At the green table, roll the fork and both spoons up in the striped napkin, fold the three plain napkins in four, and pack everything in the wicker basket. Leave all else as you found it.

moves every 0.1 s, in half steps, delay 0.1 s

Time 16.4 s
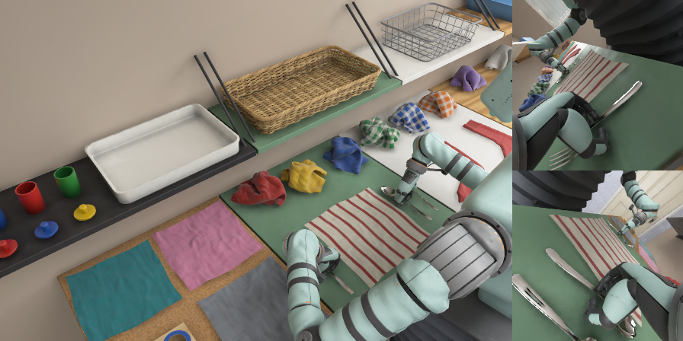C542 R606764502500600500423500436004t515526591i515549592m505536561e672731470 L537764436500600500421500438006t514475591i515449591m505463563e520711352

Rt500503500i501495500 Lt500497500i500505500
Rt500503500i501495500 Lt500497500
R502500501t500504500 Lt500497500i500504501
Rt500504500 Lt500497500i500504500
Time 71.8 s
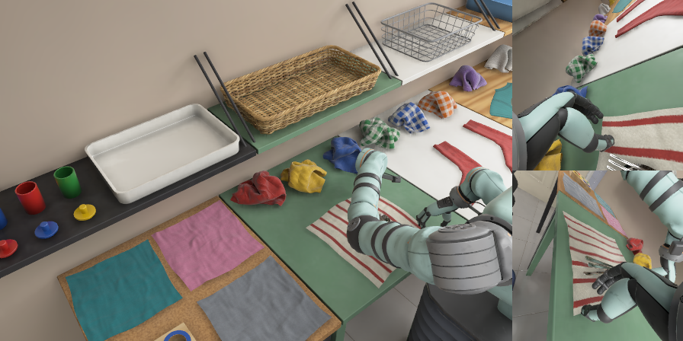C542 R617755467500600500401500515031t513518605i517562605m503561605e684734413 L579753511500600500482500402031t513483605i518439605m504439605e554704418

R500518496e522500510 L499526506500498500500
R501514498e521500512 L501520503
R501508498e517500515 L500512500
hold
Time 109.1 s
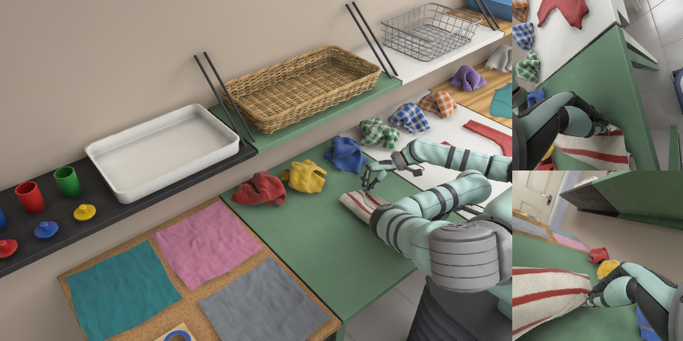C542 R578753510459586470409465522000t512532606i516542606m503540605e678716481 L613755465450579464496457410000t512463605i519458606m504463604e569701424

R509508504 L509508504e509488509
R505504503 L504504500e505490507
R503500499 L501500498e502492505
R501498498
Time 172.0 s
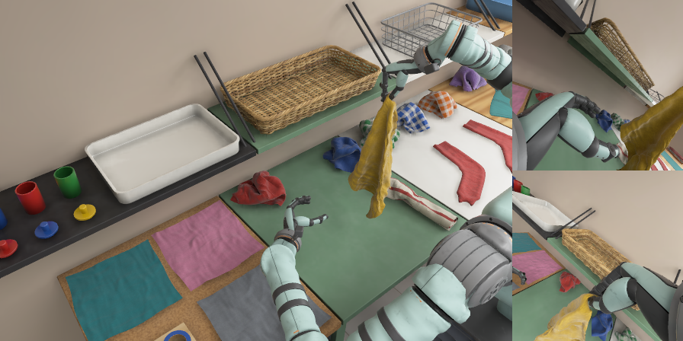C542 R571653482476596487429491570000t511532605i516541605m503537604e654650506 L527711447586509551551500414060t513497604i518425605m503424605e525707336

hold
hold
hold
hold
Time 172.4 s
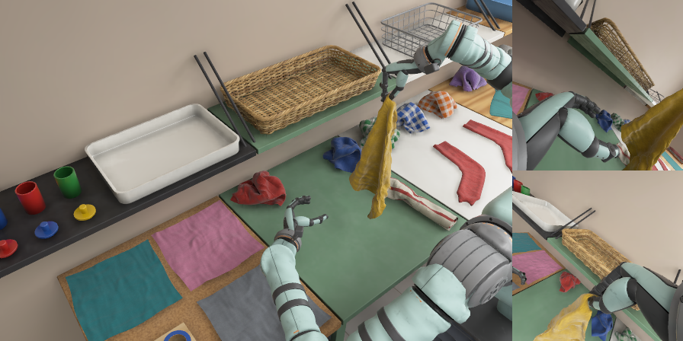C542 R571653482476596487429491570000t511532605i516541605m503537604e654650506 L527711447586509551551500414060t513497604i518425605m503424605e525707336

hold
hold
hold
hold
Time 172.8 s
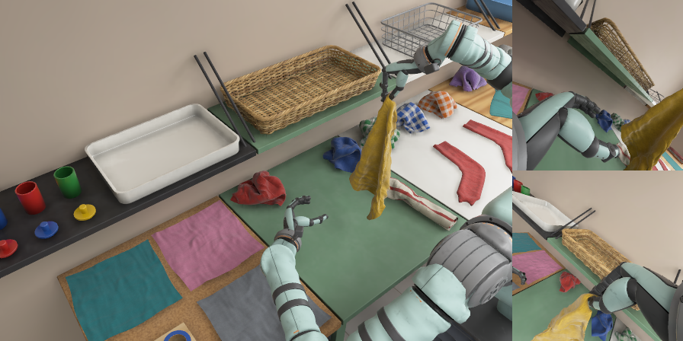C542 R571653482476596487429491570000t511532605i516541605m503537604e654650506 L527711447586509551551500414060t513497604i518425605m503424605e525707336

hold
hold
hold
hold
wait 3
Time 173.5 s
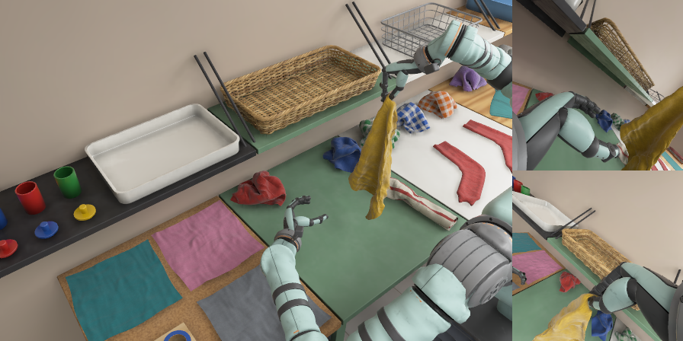C542 R571653482476596487429491570000t511532605i516541605m503537604e654650506 L527711447586509551551500414060t513497604i518425605m503424605e525707336

hold
hold
hold
hold
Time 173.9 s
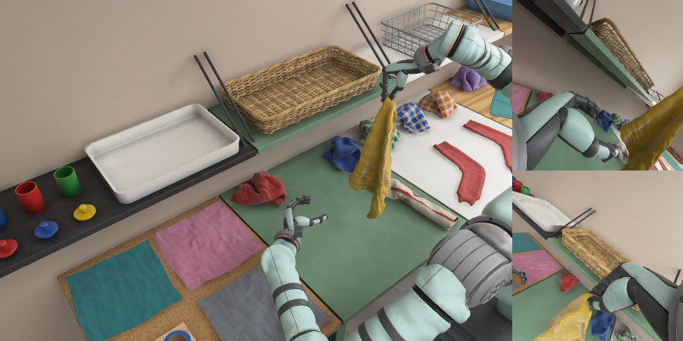C542 R571653482476596487429491570000t511532605i516541605m503537604e654650506 L527711447586509551551500414060t513497604i518425605m503424605e525707336

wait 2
R503496499501496498500
R503496499501492498500e492516498
R501496498503484499500e492522498
R501498498504478497500
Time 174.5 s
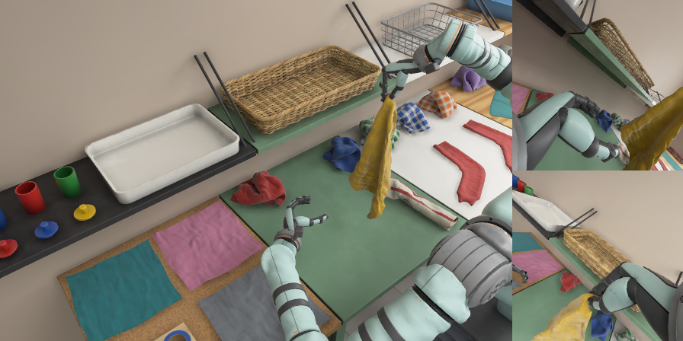C542 R571652482477596486426492566000t511532605i516541605m503537604e653653505 L527711447586509551551500414060t513497604i518425605m503424605e526706336

R502496496502474496500
R500496496502470496500
R500494496504468495500
R500494496504468495500e485522495
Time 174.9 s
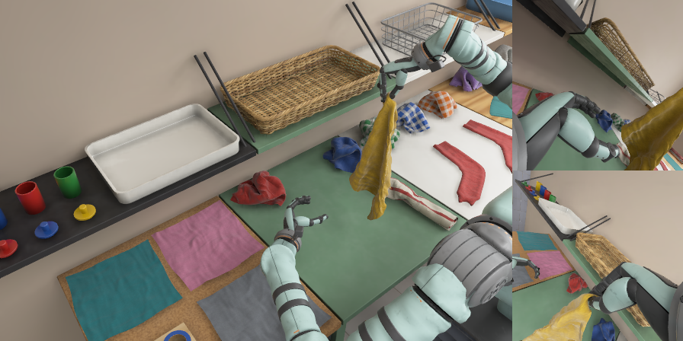C542 R571652482482597485415493552000t511532605i516541605m502537604e652655505 L527711447586509551551500414060t513497604i518425605m503424605e526706336

R502496496502468496500
R500496496502468496500
R500496496504468495500
R500496496504468495500
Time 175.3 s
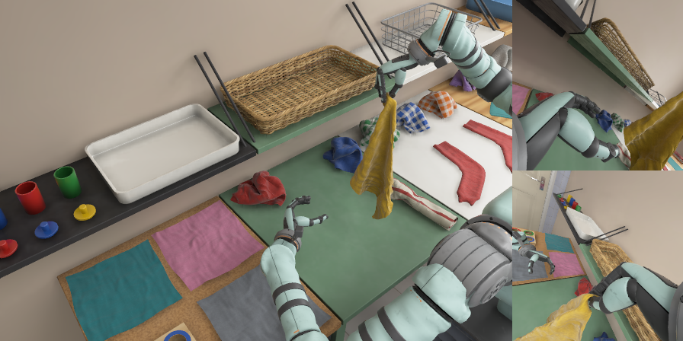C542 R571652481490598483404495529000t511532605i516541605m502538605e649659504 L527711447586509551551500414060t513497604i518425605m503424605e526706336

R500494496504468495500
R500494496503468495500
R502496496503468495500e478506491
R502496496504468497500
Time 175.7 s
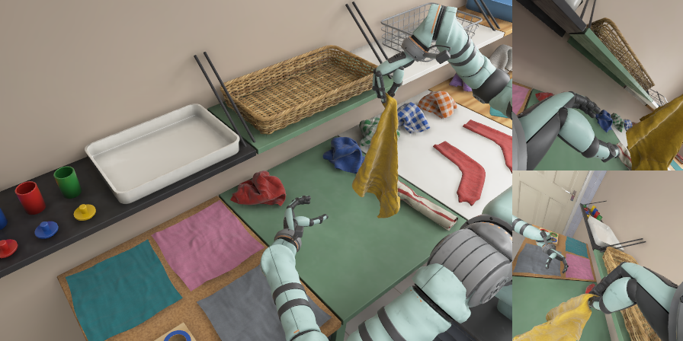C542 R570651480498599485400498504000t510532605i516541605m502538605e646658503 L527711447586509551551500414060t513497604i518425605m503424605e526706336

R500496496504468500500
R500494496505468503500
R503496495505468503500
R503496495504468502500
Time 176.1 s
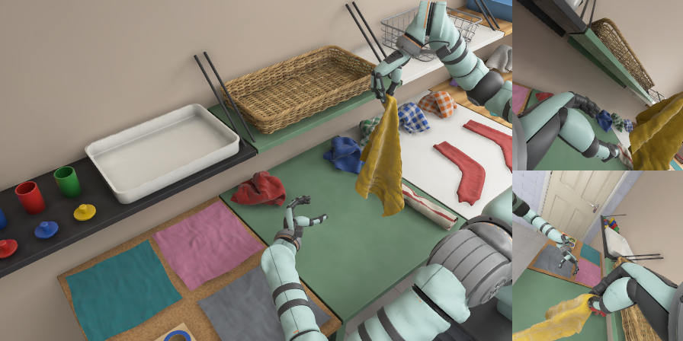C542 R570651480502599489403499476000t510532605i516541605m502538605e641659501 L527711447586509551551500414060t513497604i518425605m503424605e526707335

R502494496504470502500
R502494496505470503500
R503496495505468504500e480502490
R503496495505468504500
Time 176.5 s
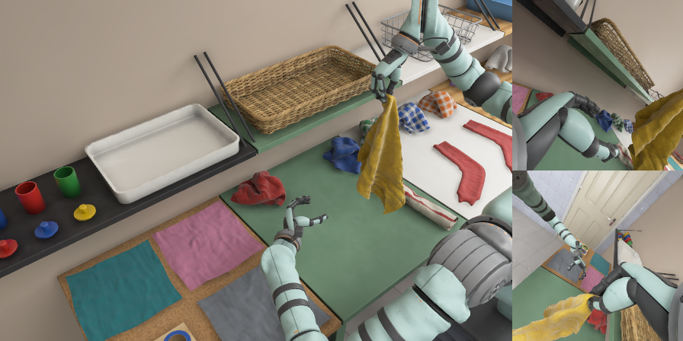C542 R569651479502600492412499453000t510532605i516541605m502538605e638659499 L527711447586509551551500414060t513497604i518425605m503424605e526707335

R502496496505468503500
R502494496505468503500
R503496495505468503500
R503496495504468502500
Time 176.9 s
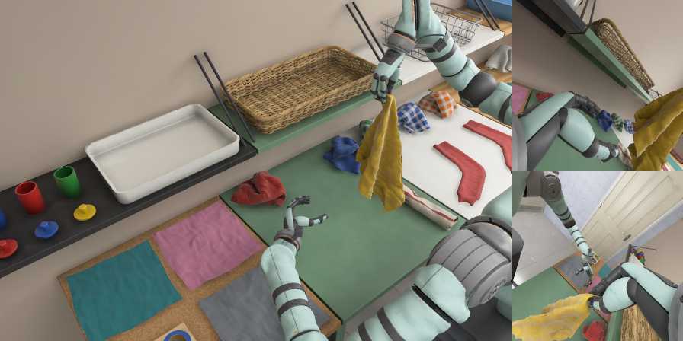C542 R569650478501600496426499433000t510532605i516541605m502538605e635657498 L527711447586509551551500414060t513497604i518425605m503424605e525707335

R502496496504472502500
R502496496504476502500
R504496497504484502500
R504496497502490501500
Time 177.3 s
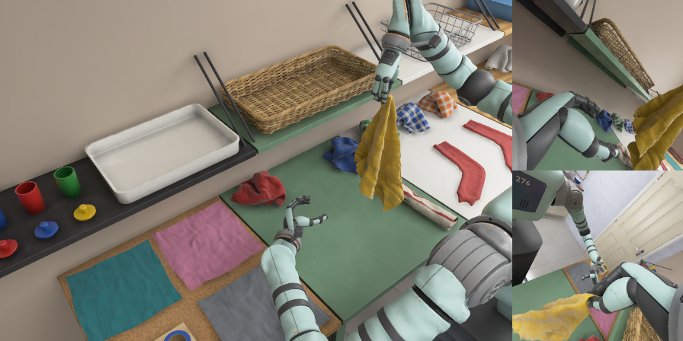C542 R569650477501600499441500419000t510532605i516541605m502538605e633655496 L527711447586509551551500414060t513497604i518425605m503424605e525707335

Re492504494
hold
hold
hold
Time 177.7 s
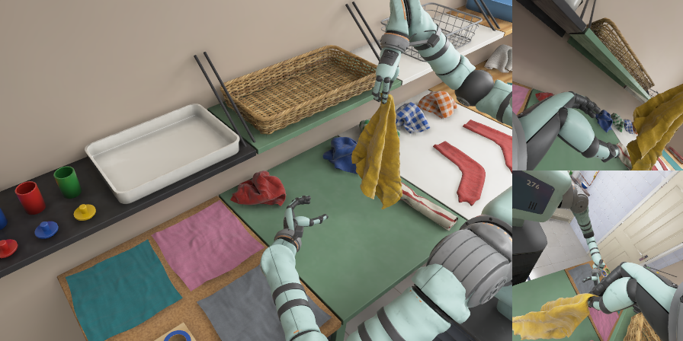C542 R569650477500600500443500417000t510532605i516541605m502538605e632655496 L527711447586509551551500414060t513497604i518425605m503424605e526707335

hold
hold
hold
hold
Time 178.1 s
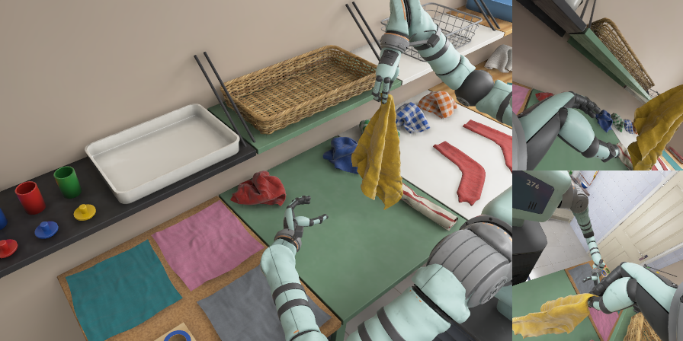C542 R569650477500600500443500418000t510532605i516541605m502538605e632655496 L527711447586509551551500414060t513497604i518425605m503424605e526707335

hold
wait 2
L505494504t500495500i500503500m500503500
L504494511501504498500t500493500i500505500m500505500e502510519
R505498498 L505492518501508498500i500505500m500505500e502518532
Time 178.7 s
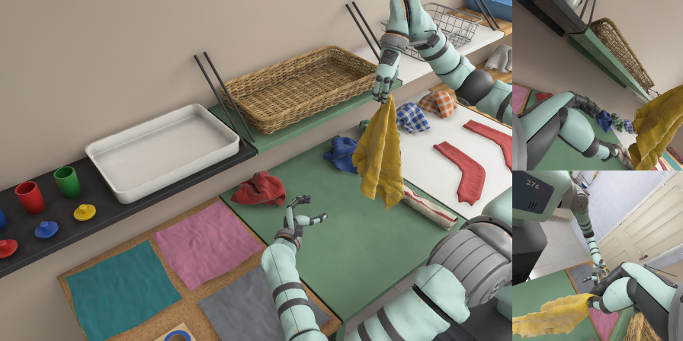C542 R569650477500600500443500418000t510532605i516541605m502538605e632655496 L528711448586508550550500414056t513495604i518426605m503426605e525707336

R506500496 L507490528501510498500i500505500m500505500e495512542
R507500495 L508488535501512498500t500496500i500503500m500501500e487504549
R507498495 L510488538501514498500t500499500m500502500
R507500495 L513488537502516496500t500496500i500503500
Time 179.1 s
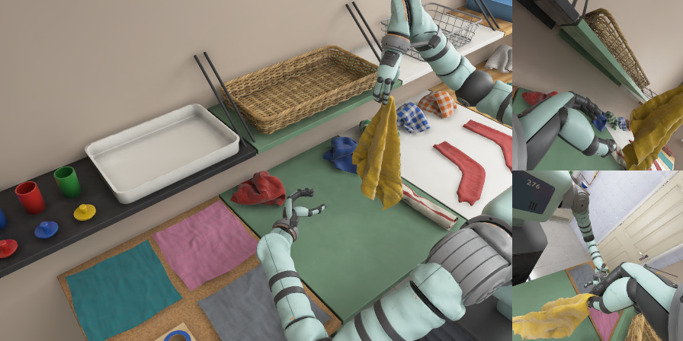C542 R569650476500600500443500418000t510532605i516541605m502538605e632656496 L529709454590506543543500410046t513489604i518431605m504430605e524709344

R507500495 L514488536502516496500t500501500i500501500e495506560
R507500495 L516488536501514498500t500501500e503512559
R508498493 L518490536501514498500i500499500
R508500493 L519490534501512498500
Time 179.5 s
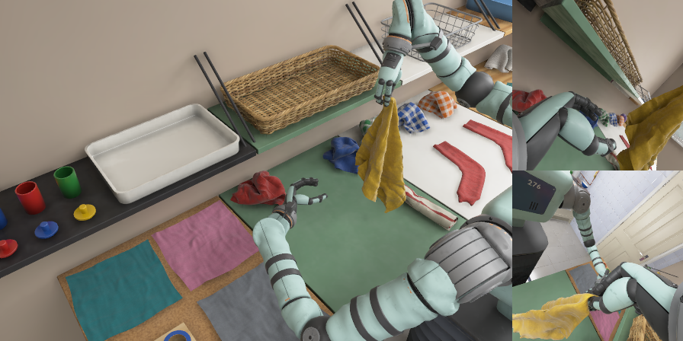C542 R570651475500600500443500418000t510532605i516541605m502538605e633657496 L531708462595503531531500405044t513489604i518433605m504431605e524710356

R508500493 L522490533501510498500
R508500493 L522490533501510498500e507502550
R508500493 L524490534501510498500e512506553
R508500493 L526492535498510499500e511504552
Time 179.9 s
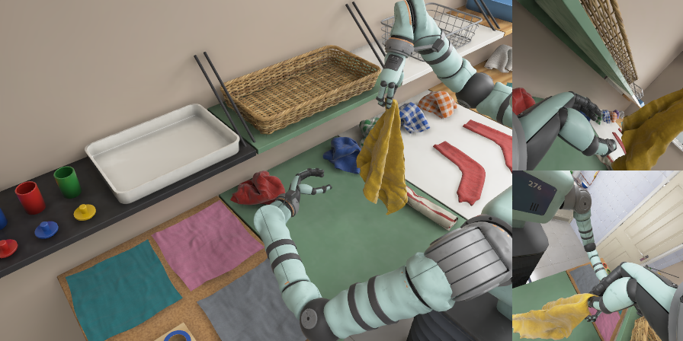C542 R571652474500600500443500418000t510532605i516541605m502538605e633658497 L536706470597501523523500403045t513489604i518432605m504431605e524711367

R510500494 L525494532498510499500e506498547
R508500493 L525492527501508498500
R505500494 L523492522501508498500
R505498494 L516494517
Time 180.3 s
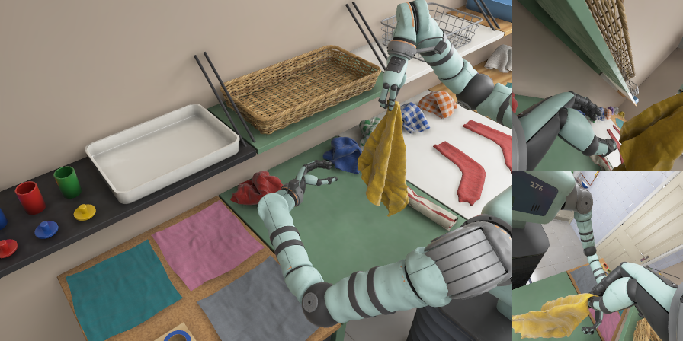C542 R572652473500600500443500418000t510532605i516541605m502538605e634659497 L541705477599499515515500401045t513489604i518432605m504431605e526711378

L509496509500502500500
R504498497 L505496503
L504496500
hold
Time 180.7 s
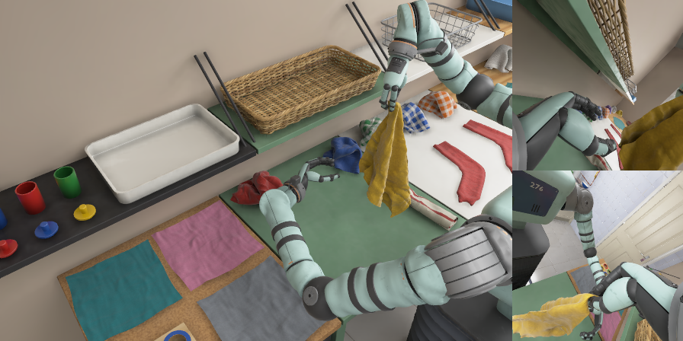C542 R572653472500600500443500418000t510532605i516541605m502538605e634659497 L542705478599499514514500401045t513489604i518432605m504431605e526710380

hold
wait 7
R503496499501496503500 L501498498500502500500
R504496500502494505500
R505498498503488508500 L502500496502504501500
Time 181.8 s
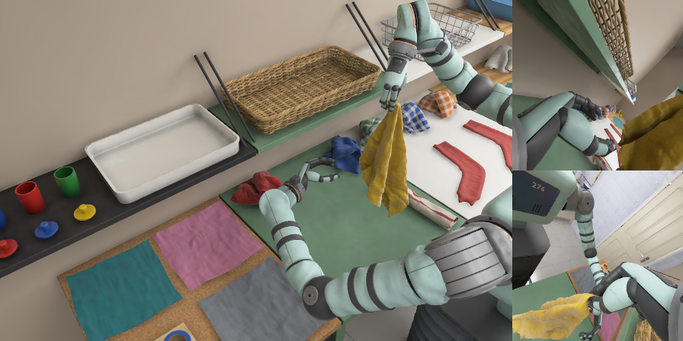C542 R572652472499600500445500416000t510532605i516541605m502538605e634660497 L542705478599499513513500401045t513489604i518432605m504431605e526710380

R505498498506484512500e505502503 L500502496502508501500
R505498498506480514500 L500504496500510500500e507498521
R505498498506476516500 L500504496499510502500e510500525
R505498498505476518500e500508500 L500504496499510502500
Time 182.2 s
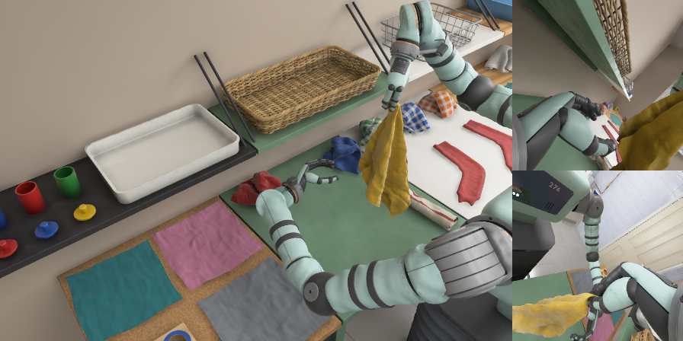C542 R573653472488599503459498409000t510532605i516540605m502538605e634661497 L542706477600500506506500400045t513489604i518432605m504431605e527710383

R505496498507476517500 L500504496500510500500
R505498498507476517500 L501504494500512500500e506496525
R504498500506476516500e500510500 L501504494500512500500
R504498500506476516500e505504503 L500504496500510500500e507494523
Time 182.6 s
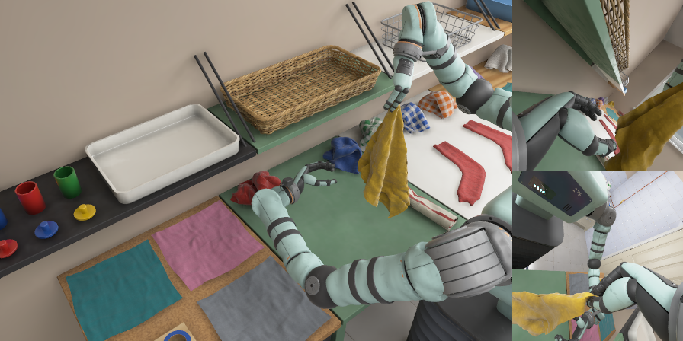C542 R573653472476597505474498403000t510532605i516540605m502538605e635663497 L541708476600500498498500400045t513489604i518432605m504431605e528709386

R505496498507476517500e507502503 L501504494499510502500e508492524
R505496498505478518500 L501502494500510500500
R505498498500478518500 L503502495500512500500
R504500500498476519500e503516499 L503504495500512500500e505492527
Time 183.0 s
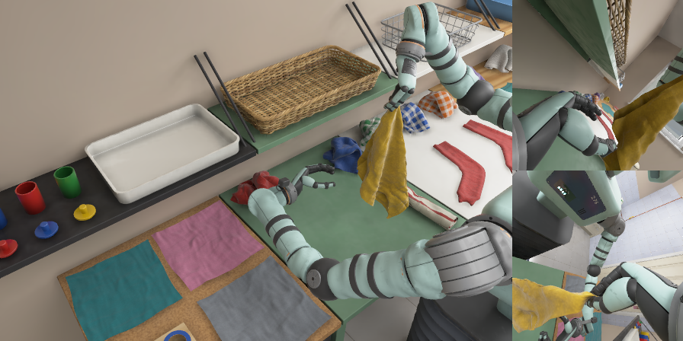C542 R573652472461592502494499400000t510532605i516540605m502538605e636665497 L541710475599499489489500401045t513489604i518432605m504431605e529707392

R504500502498476519500 L501502494500510500500
R505498503498476517500 L503502493499510502500
R504498500498476517500 L503502493501512503500e507488526
R504498500498476519500e501514498 L503502493502512501500e510488529
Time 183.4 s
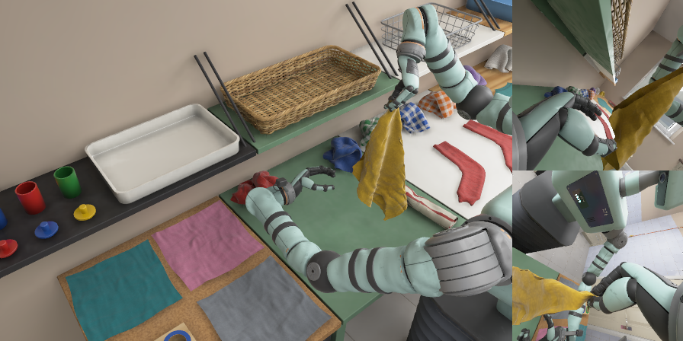C542 R573653472449586492513498401000t510532604i516540605m502538605e636668497 L541711473598500481481500402045t513489604i518432605m504431605e530706396

R504498500498478519500 L503502493500510500500e507486526
R504498500499480515500e507504503 L505502494500510500500e507486523
R503498499500482513500 L505500494500508500500e505488522
R503498499499488511500 L505500494500506500500e505490518
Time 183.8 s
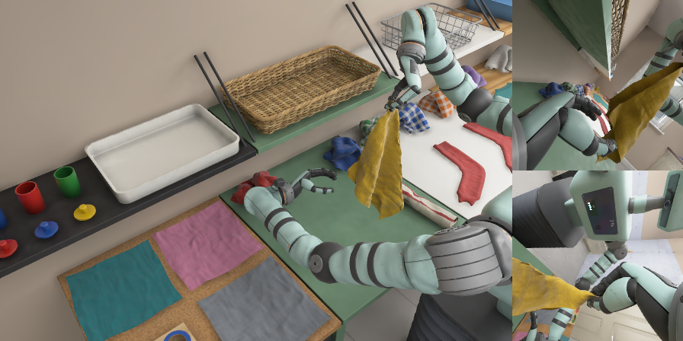C542 R573653472441579483527499404000t510532604i516540605m502538605e637670497 L541712472597499474474500403045t513489604i518432605m504431605e531705399

R503498499499492506500 L504498495500504500500e504492515
Le503494512
hold
hold
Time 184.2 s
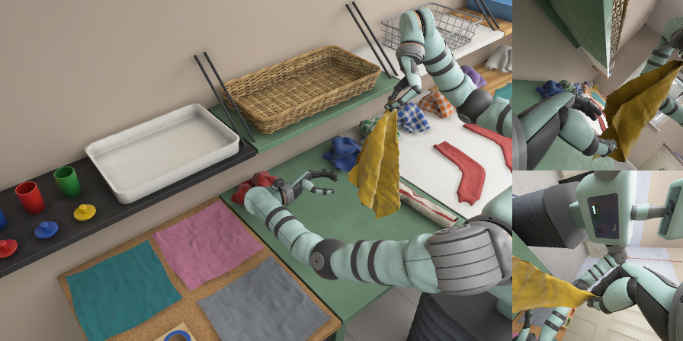C542 R573653473439577479532500405000t510532604i516540605m502538605e637670497 L541712472596499472472500404045t513489604i518432605m504431605e532704401

hold
hold
hold
L502494496
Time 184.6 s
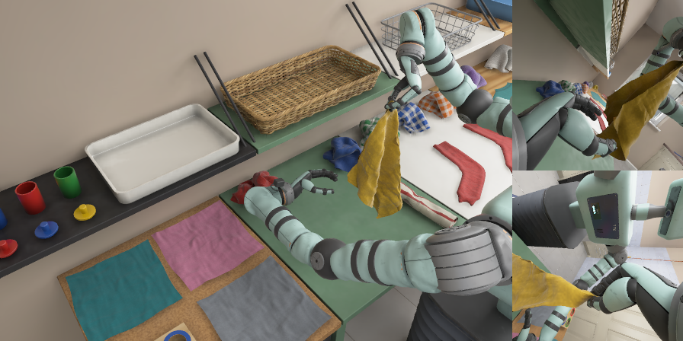C542 R573653472439577479532500405000t510532604i516540605m502538605e637670497 L541712472596499472472500404045t513489604i518432605m504431605e532704401

R502496496
hold
hold
R503498499
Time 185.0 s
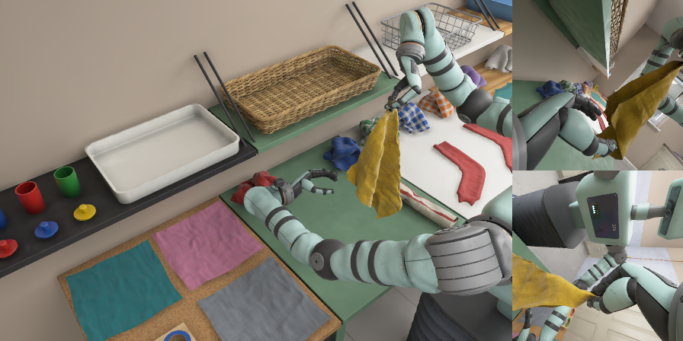C542 R573652472439577479532500405000t510532604i516540605m502538605e637670497 L541712471596499472472500404045t513489604i518432605m504431605e532704400

hold
hold
hold
hold
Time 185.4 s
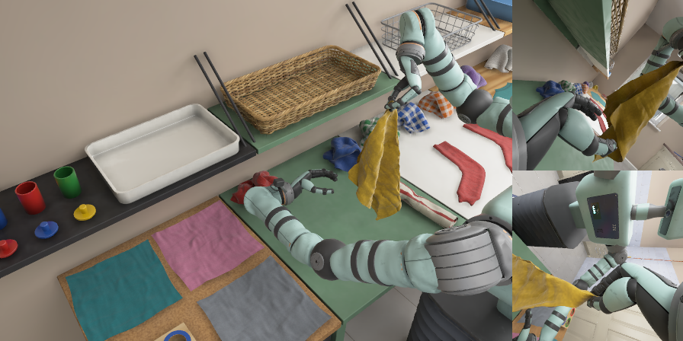C542 R573653472439577479532500405000t510532604i516540605m502538605e637670497 L541712471596499472472500404045t513489604i518432605m504431605e532704401

hold
hold
hold
hold
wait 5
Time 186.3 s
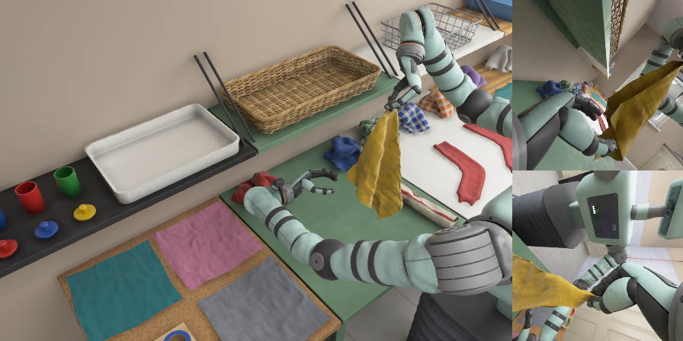C542 R573653472439577479532500405000t510532604i516540605m502538605e637670497 L541712471596499472472500404045t513489604i518432605m504431605e532704401

hold
hold
hold
L504496500500502500500t500497500i500503500m500503500
L508494502i500501500m500501500
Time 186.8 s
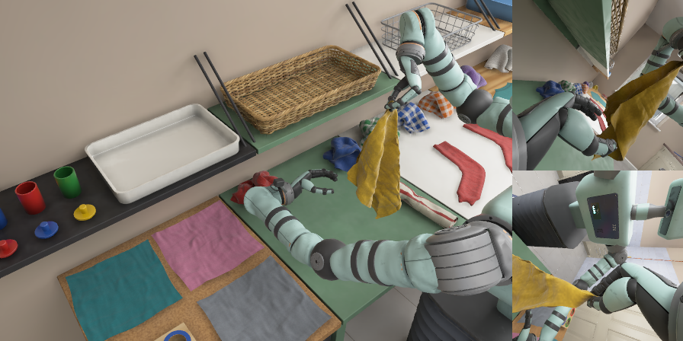C542 R573653472439577479532500405000t510532604i516540605m502538605e637670497 L541712471596499472472500404045t513489604i518432605m504432605e532704401

L513494504499504502500t500492500i500505500m500502500e511496519
L519494507499506502500t500500501i500501500
L522492509500506500500t500494500i500505500m500503500
L522490506500508500500t500501500i500501500m500502500
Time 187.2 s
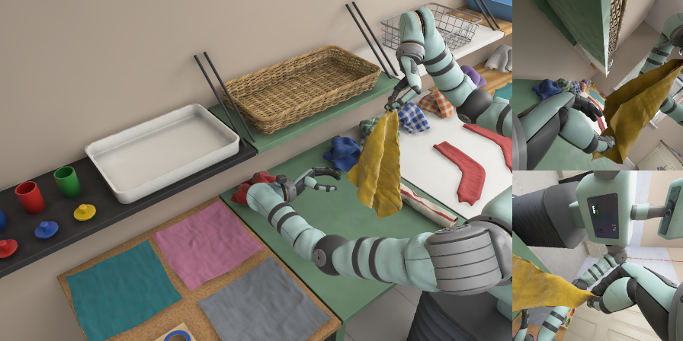C542 R573653472439577479532500405000t510532604i516540605m502538605e637670497 L544712473595500469469500405038t513485605i518435605m504434605e534704403

L521492503t500496499i500503500e514492522
L521494499502504501500t500502500i500499500m500501500e515502514
L522494495e512508503
L521494493500502500500e508514497
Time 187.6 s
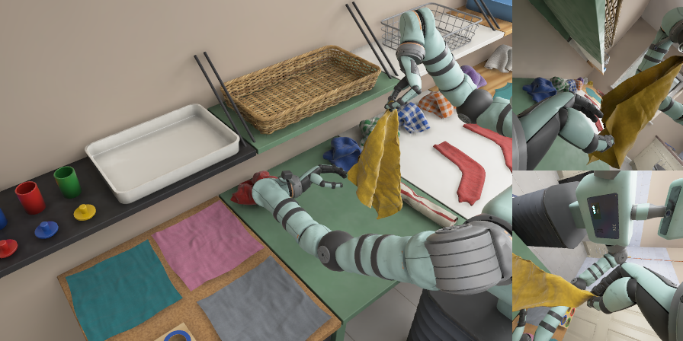C542 R573653472439577479532500405000t510532604i516540605m502538605e637670497 L548711474594500465465500406034t513483604i518437605m504436605e537704406

L523494489500504500500t500501500
L522496486
L520494485500502500500
L521496484
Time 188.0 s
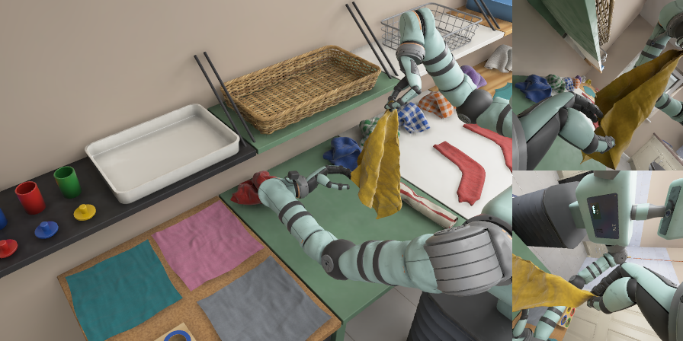C542 R573653472439577479532500405000t510532604i516540605m502538605e637670497 L553710471593500463463500407036t513485605i518436605m504436605e539709402

L515496487
L508496493
L504496495
hold
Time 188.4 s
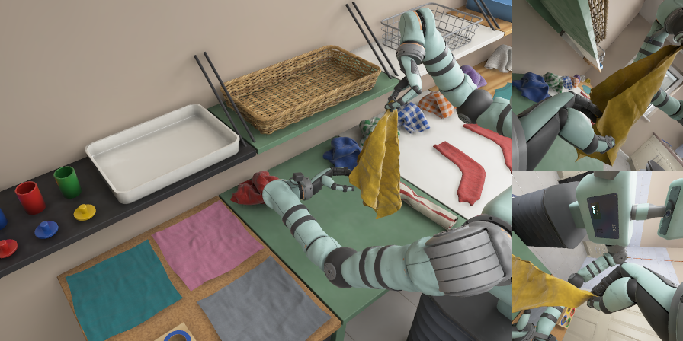C542 R573653472439577479532500405000t510532604i516540605m502538605e637670497 L555710470593500463463500407036t513485605i518436605m504436605e540711400

hold
hold
hold
hold
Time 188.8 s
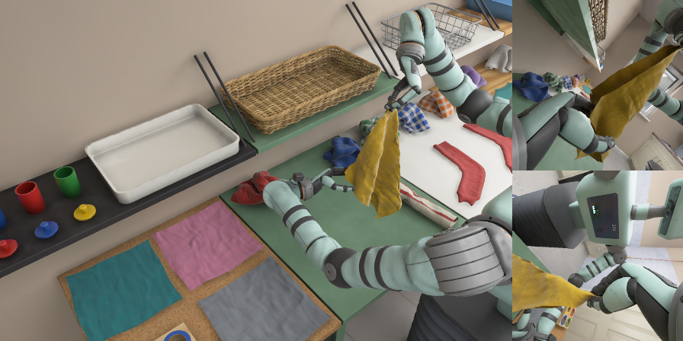C542 R573653472439577479532500405000t510532604i516540605m502538605e637670497 L555710470593500463463500407036t513485605i518436605m504436605e540712400

hold
hold
hold
hold
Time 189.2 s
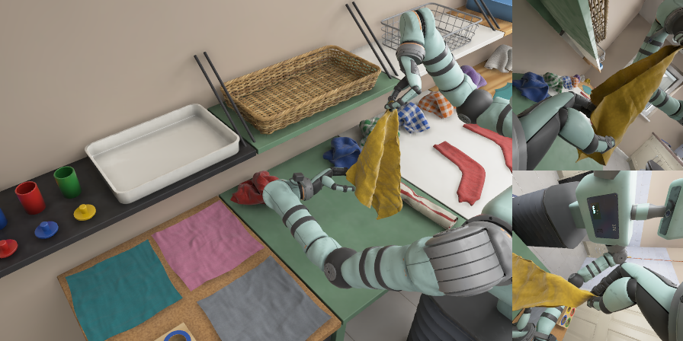C542 R573653472439577479532500405000t510532604i516540605m502538605e637670497 L555710470593500463463500407036t513485605i518436605m504436605e540712400

hold
hold
hold
hold
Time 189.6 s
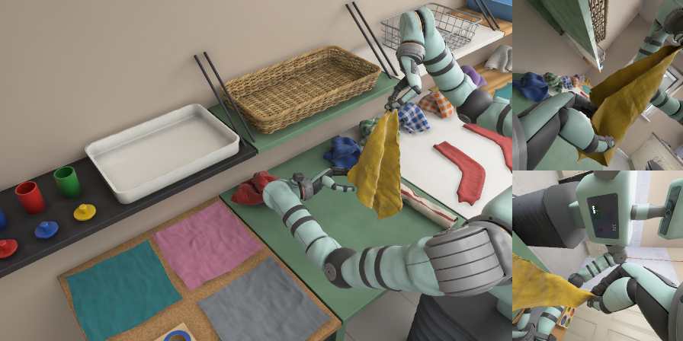C542 R573653472439577479532500405000t510532604i516540605m502538605e637670497 L555710470593500463463500407036t513485605i518436605m504436605e540712400

hold
hold
hold
hold
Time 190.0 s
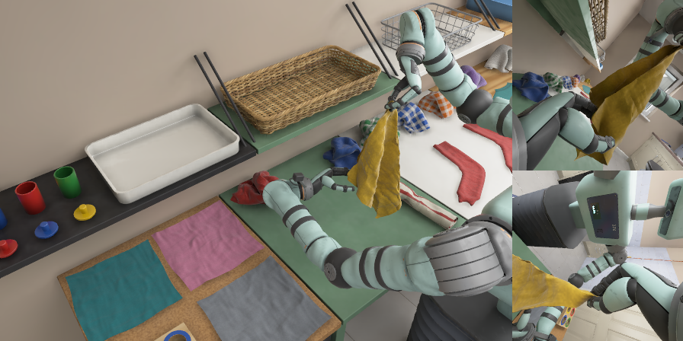C542 R573653472439577479532500405000t510532604i516540605m502538605e637670497 L555710470593500463463500407036t513485605i518436605m504436605e540712400

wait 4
L504498497t500495500i500505500m500505500
L505500498
L505500498t500495500i500505500m500505500
L505498498t500496500i500505500m500505500
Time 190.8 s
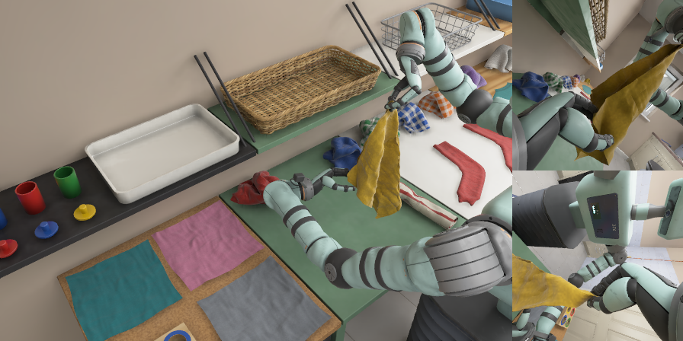C542 R573653472439577479532500405000t510532604i516540605m502538605e637670497 L555711470593500463463500407027t513481605i518441605m504441605e540712400

Lt500496500i500505500m500505500
Lt500496500i500506500m500505500
Lt500495500i500506500m500505500
Li500506500m500505500
